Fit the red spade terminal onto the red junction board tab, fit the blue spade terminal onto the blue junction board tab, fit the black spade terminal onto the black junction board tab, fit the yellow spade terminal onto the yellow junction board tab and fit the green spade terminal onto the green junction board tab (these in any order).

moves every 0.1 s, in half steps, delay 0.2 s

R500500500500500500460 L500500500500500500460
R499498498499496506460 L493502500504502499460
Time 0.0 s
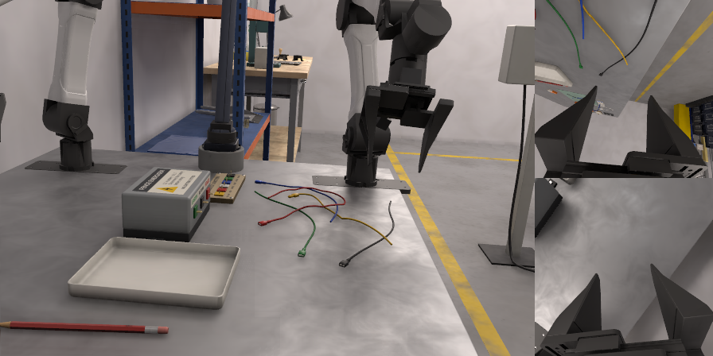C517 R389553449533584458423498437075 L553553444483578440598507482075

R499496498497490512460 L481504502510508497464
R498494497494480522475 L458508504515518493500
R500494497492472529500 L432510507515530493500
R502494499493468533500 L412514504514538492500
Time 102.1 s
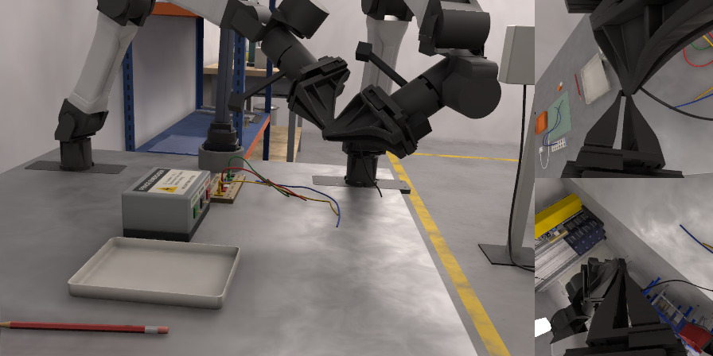C517 R526539442559556442487578562003 L524541441419559495547569555009

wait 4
R508500497499498498500 L493494508504500502515
R502498499499500498500 L498498501500500500500
L500498500
L498498501
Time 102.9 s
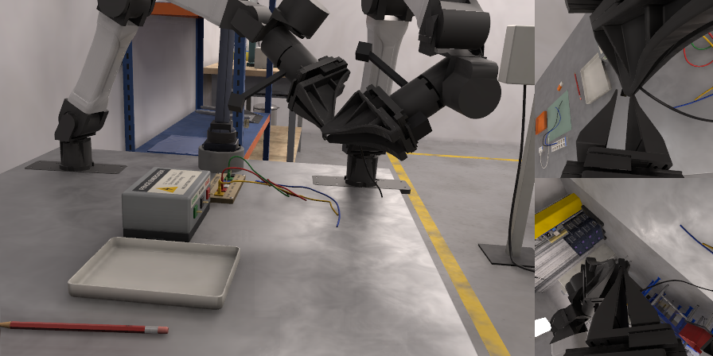C517 R526539442559556442487578562003 L524541441419559495547569555024

hold
R502498499 L500498500500500500500
L510492497495498494500
L522488496490496487500
L532484496485498477500
R502498499502500499500 L536486498480498467500
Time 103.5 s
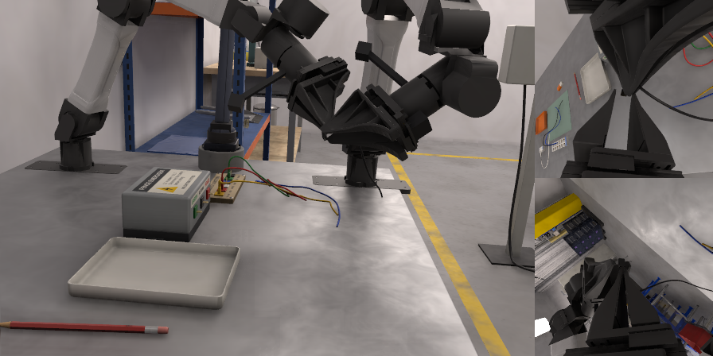C517 R526539442559556442487578562003 L526540441422562492549569554024

R496494501507498500500 L532490506476502463500
R489490509514496499500 L529494515475502461500
R474498525526492501500 L530494522474502459500
R461508548532488503500 L529496531476502458500
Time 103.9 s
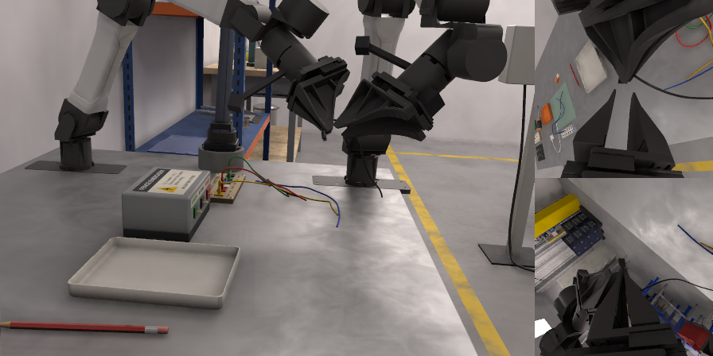C517 R525540443559559445486575564003 L531539441434574485561564546024

R455512570534484504500 L529496538476502458500
R453516587531482504500 L530498542475500461500
R447520586528484504500 L528498544474502459500
R446524587525486503500 L527498545472502461500
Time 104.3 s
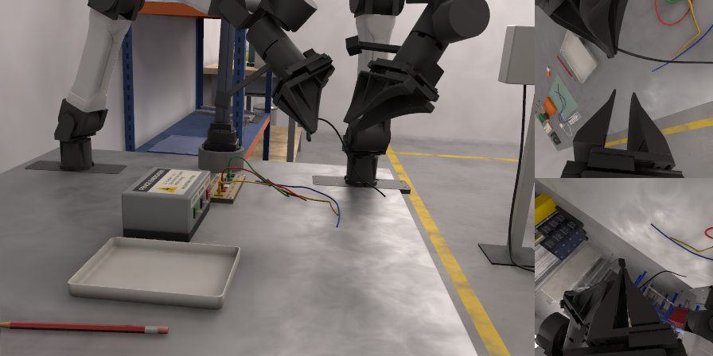C517 R519542453562569462478562575003 L535538447453584474576554537024

R447526589524486505500 L524498542472504461500
R449526587522486506500 L522498539472504464500
R449526587521486504500 L518498529470506465500
R447526586521486504500 L513498523470508468500
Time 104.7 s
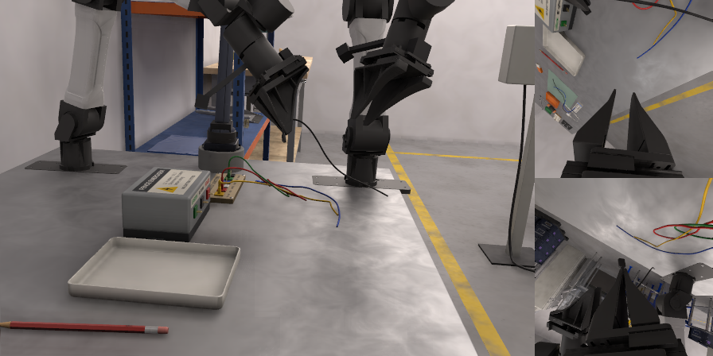C517 R510546467562575477470550581003 L539537454472588460587540528024

R446526587519486505500 L509500515471508469500
R446528584519486505500 L507500510475508474500
R448528583522486506500 L505500504480506480500
R446532584523486507500 L503500500485504487500
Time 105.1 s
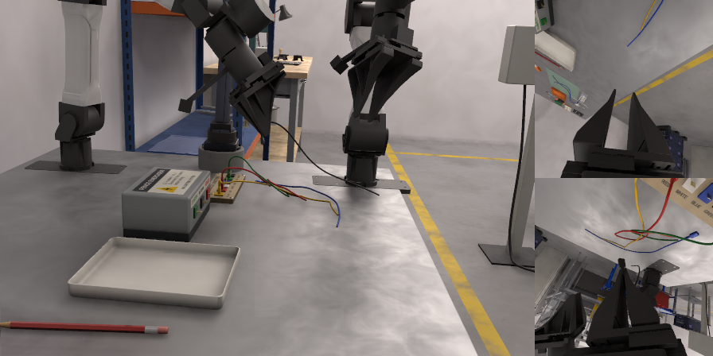C517 R501550481562578491462540583003 L541537457486584447594527519024

R448532583526486508500
R448536583527486509500 L500500500495502496500
R452540575533490510500
R454544565536496510500
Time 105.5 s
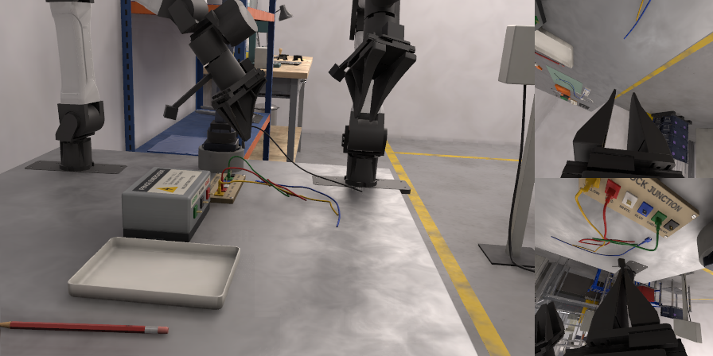C517 R491557496557581510452524585003 L541537457490581442596523515024

R467544548535500513500
R477540533531502511500
R489532516523502507500
R495530506
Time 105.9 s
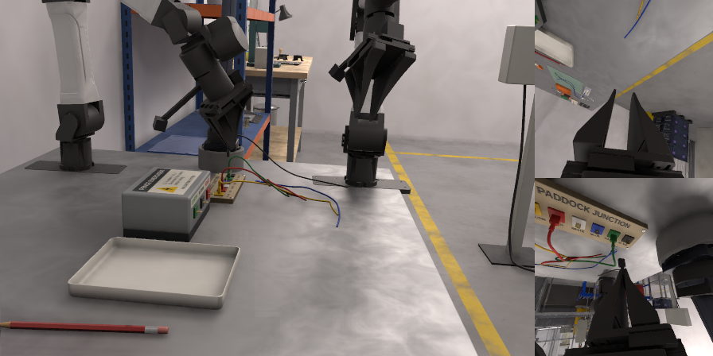C517 R487563503553582524451506587003 L541537458490581442596523515024

R500520503507502502500
hold
R500504500503502500500
hold
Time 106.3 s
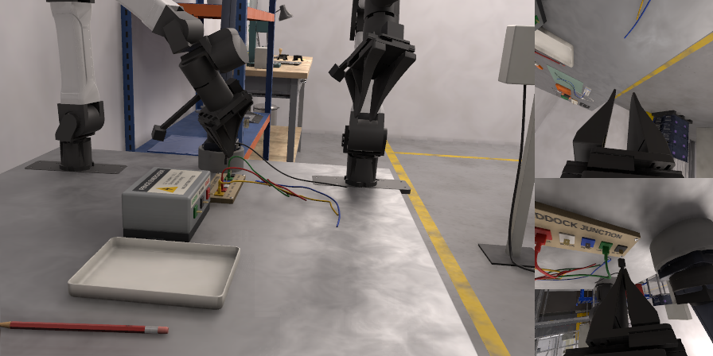C517 R486566504551581528451501587003 L541537458490581442596523515024

hold
hold
R506512508500494500500
R511518514499488498500
R511518514498488497500
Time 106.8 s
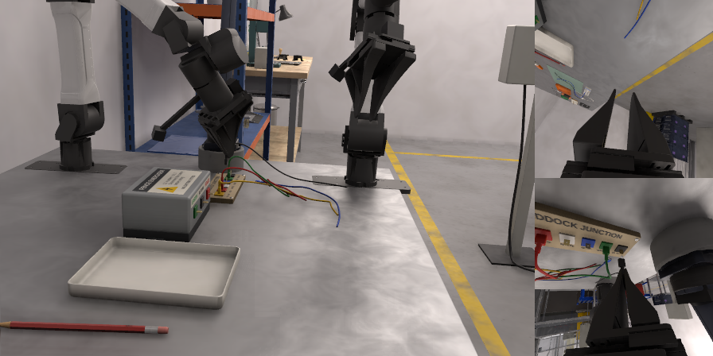C517 R487567504551581529450501587003 L541537458490581442596523515024

hold
hold
hold
R500506500
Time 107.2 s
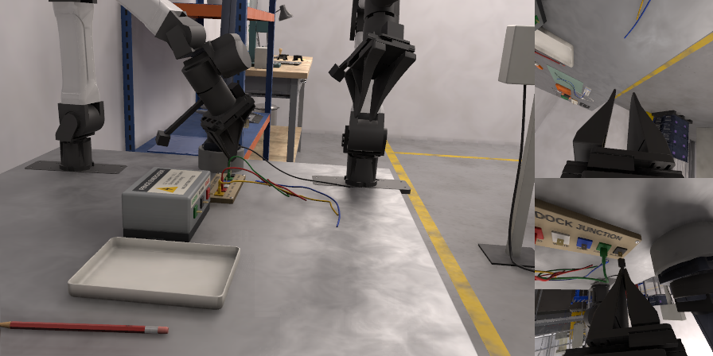C517 R488568506551581530447502585003 L541537458490581442596523515024

R499510496502500499500
R500510497
R500510497
R500508497
R497510500
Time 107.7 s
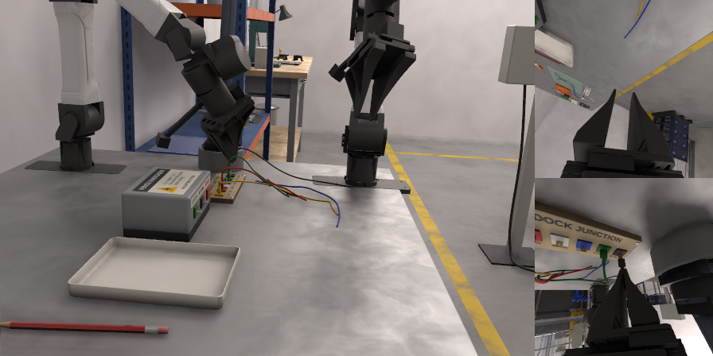C517 R488569505552580530447502585003 L541537458490581442596523515024

R490514500501500504500
R483520501500500510500
R484516502
R487512500
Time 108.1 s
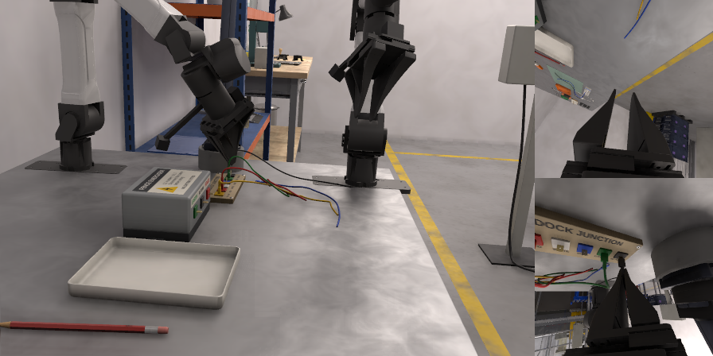C517 R487571505550581530447501585003 L541537458490581442596523515024

hold
hold
hold
R499502498
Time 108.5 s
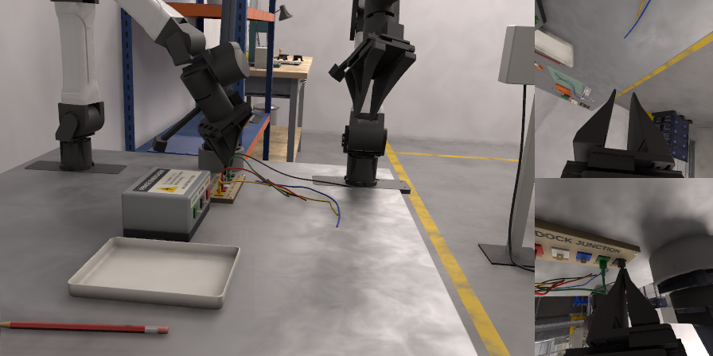C517 R486572505549582530447500585003 L541537458490581442596523515024

R502498499500500500500
R502490499500500497500
R502482496
R503472498499500496500
R506466498498500494500
R510466500500500493500
R513472500500500493500
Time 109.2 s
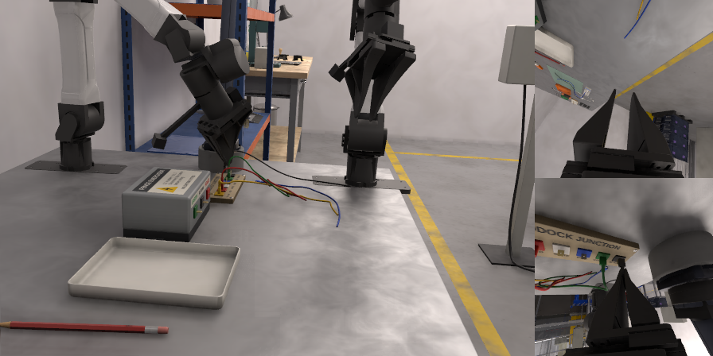C517 R486569505550582530447501585003 L541537458490581442596523515024

R512484503
R511494504502498499500
hold
hold
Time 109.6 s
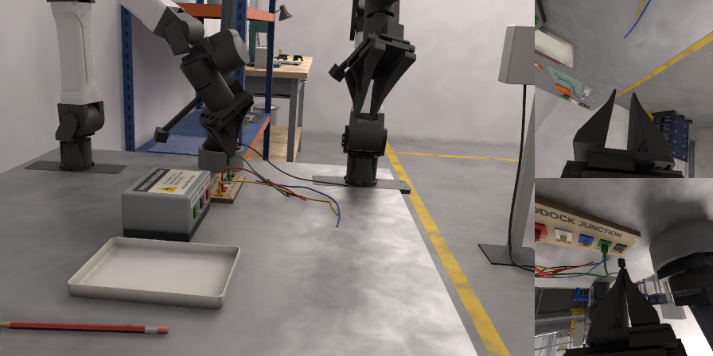C517 R487566505551580530447502585003 L541537458490581442596523515024

hold
R504500502
hold
hold
R502510503500500500500
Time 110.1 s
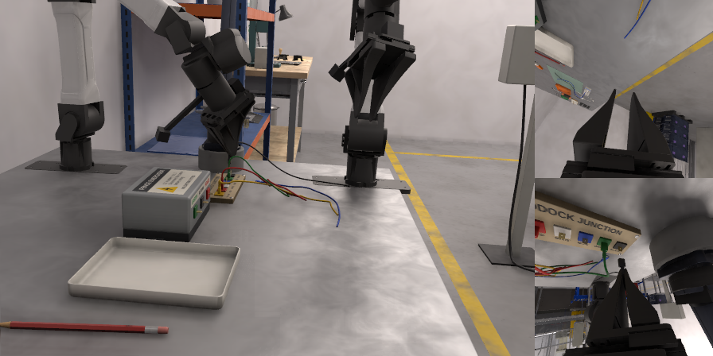C517 R488566505551580530447502585003 L541537458490581442596523515024

R501522502
R500524500
R498520501
R500512503
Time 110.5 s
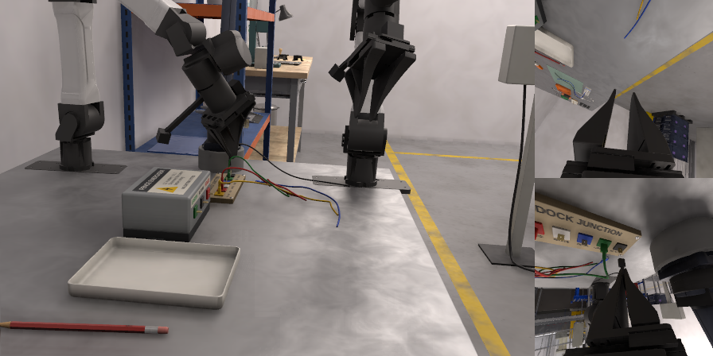C517 R488568505552580530447502585003 L541537458490581442596523515024

R500510500
hold
R498510501500498503500
R490516503500500507500
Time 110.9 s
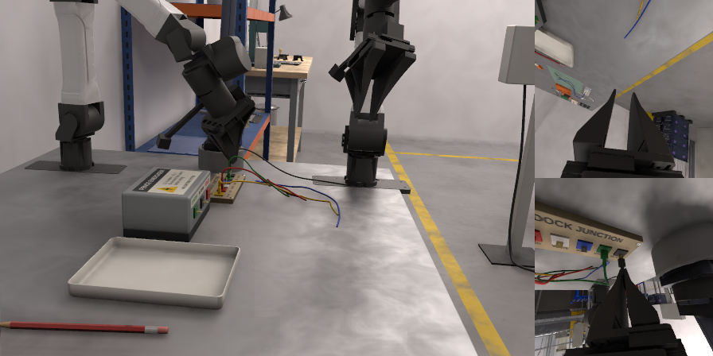C517 R488570505552580530447502585003 L541537458490581442596523515024

R482522503500500510500
R480522503501500512500
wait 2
R460542508503502520500
R439562509504504532500
R417580513506504544500
R393598519509504554500
R371614523510504565500
R347630527510506575500
R323640532511506587500
R309642533512506591500
R306644533511506593500
hold
R306642533
R308640532511506590500
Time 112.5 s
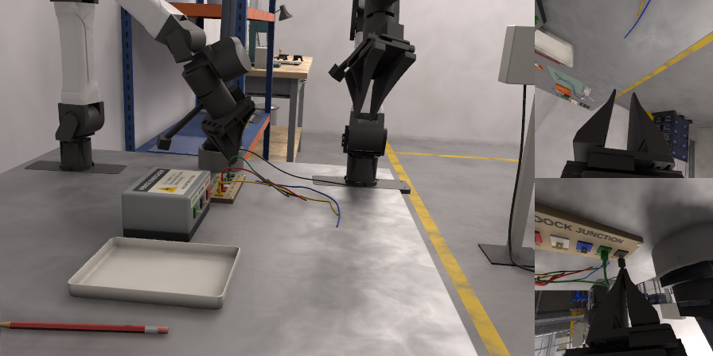C517 R486572506548582530447500585003 L541537458490581442596523515024

R326632530511506583500
R345620525508504577500
R366610522506504566500
R388596518505504556500
R416576512503504543500
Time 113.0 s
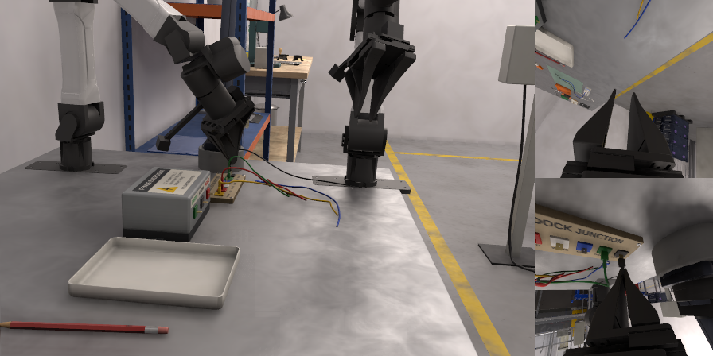C517 R488570505552580531447502585003 L541537458490581442596523515024

R445554507500502530500
R468536504499500518500
R494514499499500506500
R520486497495498491500
R541462494494496479500
R537460489493498480500
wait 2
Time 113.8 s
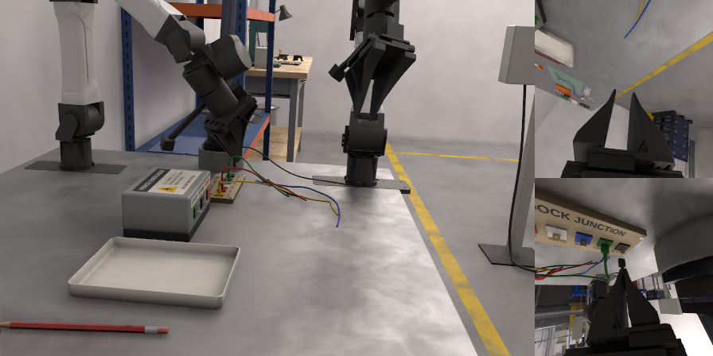C517 R492567505557576531446506584003 L541537458490581442596523515024

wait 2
R506490498499500496500
R504494499499500498500
R501496502499498506500
R494496499499498511500
R482498496498500514500
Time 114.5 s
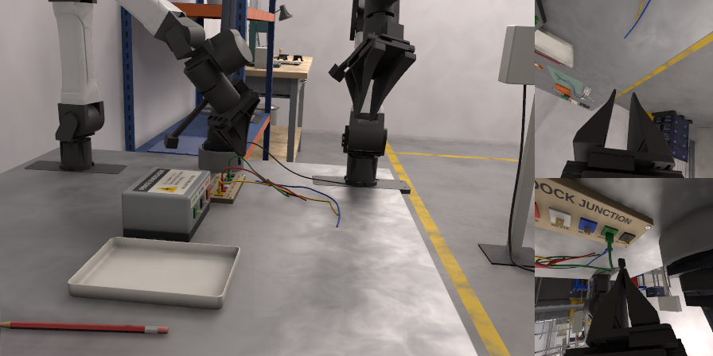C517 R493566505558576530446507584003 L541537458490581442596523515024

R469502496499500511500
R469504499499500508500
R479498499
R488496497
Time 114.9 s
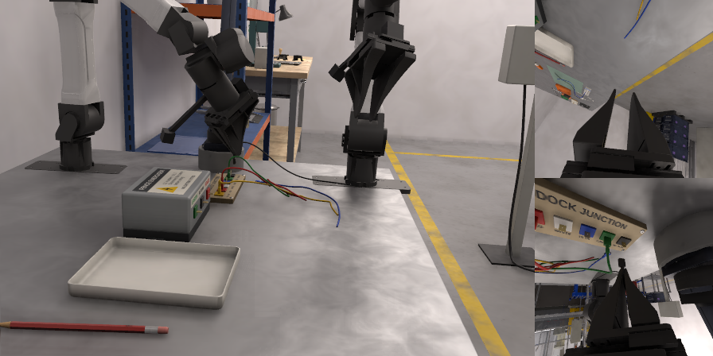C517 R489566505552580530446504584003 L541537458490581442596523515024

R493498498
hold
hold
hold
R502514503501502502500
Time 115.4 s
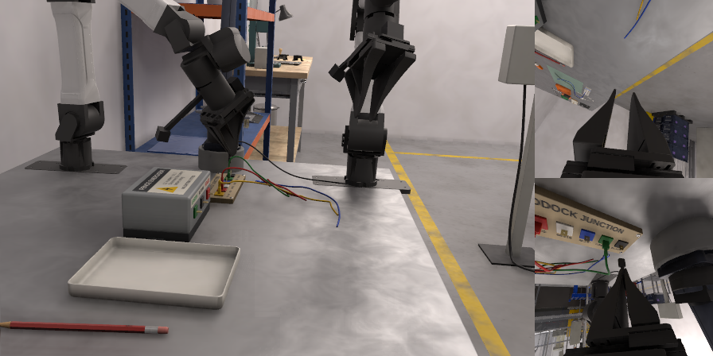C517 R488565505552580530446504584003 L541537458489581442596523515024

R506526508
R508528507
R504522505
R502514503
R500510503
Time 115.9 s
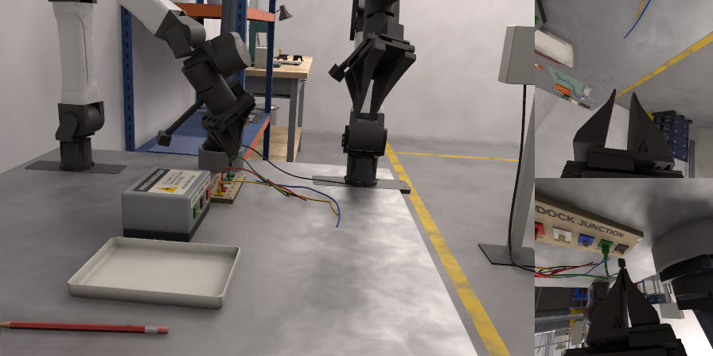C517 R489568506552580530446503584003 L541537458489581442596523515024

R498508501
R497510500500502503500
R490516503500502507500
R484520505502502509500
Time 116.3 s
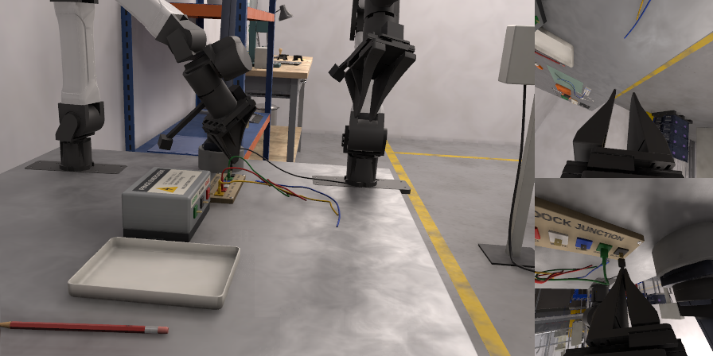C517 R489569506552580530446503584003 L541537458489581442596523515024

R482522503503500510500
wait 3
R462540506503502520500
R439562506504504532500
R416580512506504544500
R392598517509504554500
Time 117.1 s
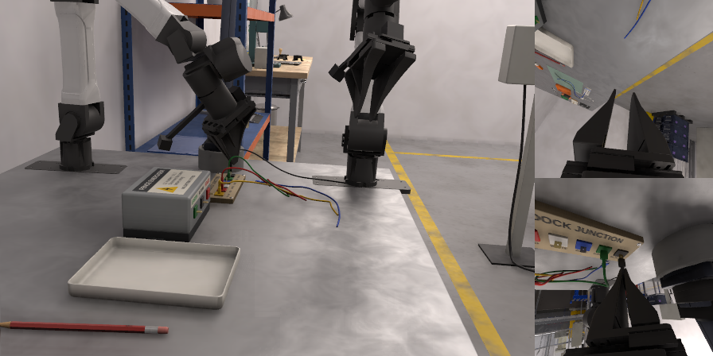C517 R488570505551581530447503585003 L541537458490581442596523515024

R369612523510506565500
R347628527510506575500
R320638532513506586500
R312636531513508589500
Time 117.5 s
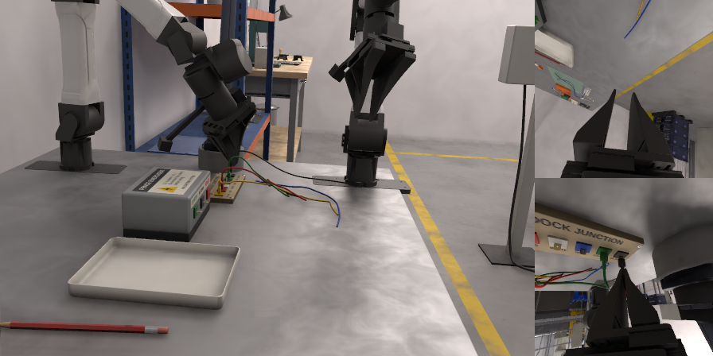C517 R487572505550582530447502585003 L541537458490581442596523515024

R313632532
R314626534511506587500
hold
hold
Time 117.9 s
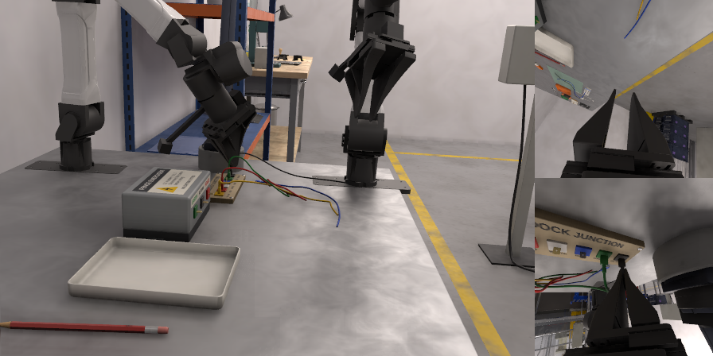C517 R487574506549582530447500585003 L541537458489581442596523515024

hold
R313626532
hold
R316624533
R334614529511506580500
R354602524509506571500
R375592521506504561500
R398578515506504551500
R423560508504504538500
R449544509504502528500
R475518504501502512500
R500492497499500498500
R526462495495498484500
R547438489494498472500
R550432487492498470500
R550432489492496470500
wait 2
R525462493495498481500 L498500501502508496500
R505484496500500490516 L495500504507518492500
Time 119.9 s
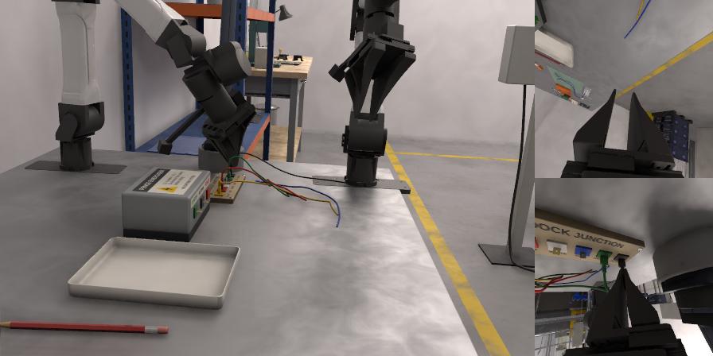C517 R489571505553579530447503585003 L541537458489581442596523515024

R502488499498500491500 L492500506509528488500
R500490500 L487498510509536485500
L485498517509540485500
R500498497 L480498523509542485500
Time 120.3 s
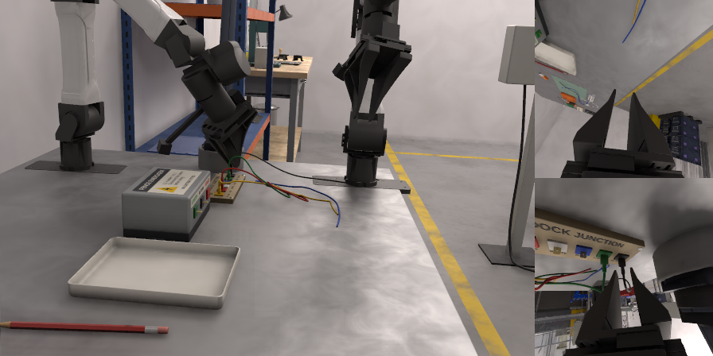C517 R489570505555578530447505585019 L540537459487584447598517503024

R489498496495504504500 L475500527509544488500
R477492493490508507500 L472502529507546490500
R463478485480514510500 L472504532505546491500
R455464487474518512500 L471504535505546491500
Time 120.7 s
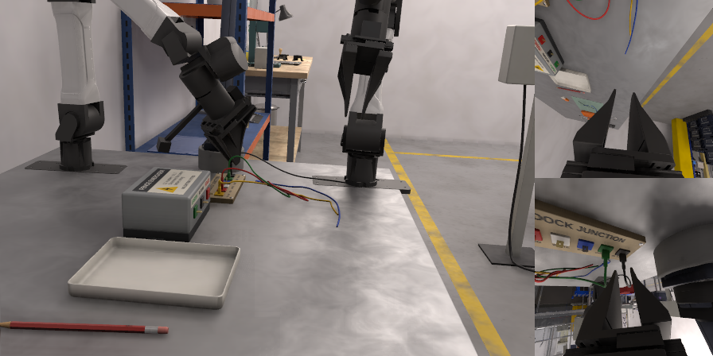C517 R488569505555579527449506586019 L536537463481588456597510478024

R444450495470518513500 L471508538505546491500
R435440504468518514500 L469512539505546491500
R428430515467516513500 L469516539505546491500
R425424524466512511500 L471518538505546491500
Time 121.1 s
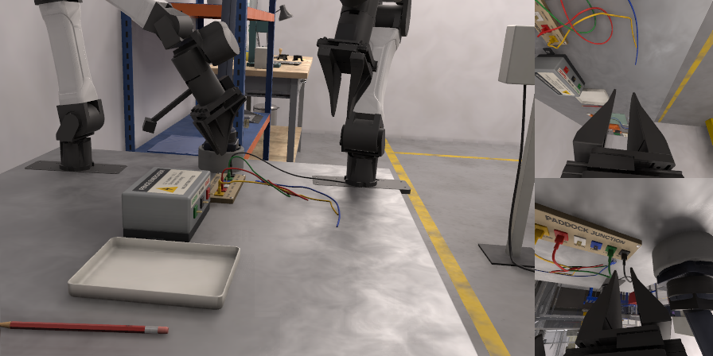C517 R479562503550586508457517588019 L531538469475590464588506453024

R422422532466508508500 L471518538505546491500
R422424537468506507500 L471516538504546492500
R425428537468502504500 L471516538502546493500
R431434538468500502500 L470518536502546493500
